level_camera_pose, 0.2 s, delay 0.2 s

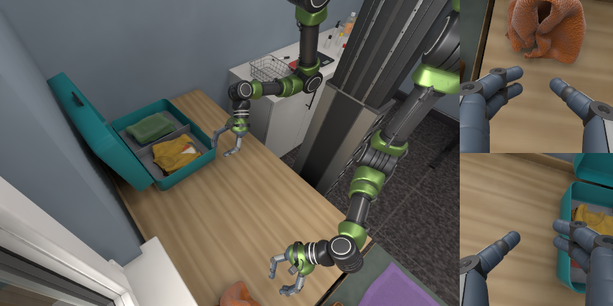R -12 719 618, -56 71 -43, -77 -24 59, 39, tips 0 -29 145, 12 28 146, -12 28 146. L 182 830 167, -46 80 -38, -64 0 77, 32, tips 0 25 146, 12 -24 147, -12 -24 147. Base. Camera 942, 3 77 64, 100 -3 0
R497680405444571457423476559039t500500500i500500500m500500500 L545707292454580462436500577032t500500500i500500500m500500500 B500500500

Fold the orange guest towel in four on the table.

R497680405444571457423476559040 L542708289461586467418484555032i500501500
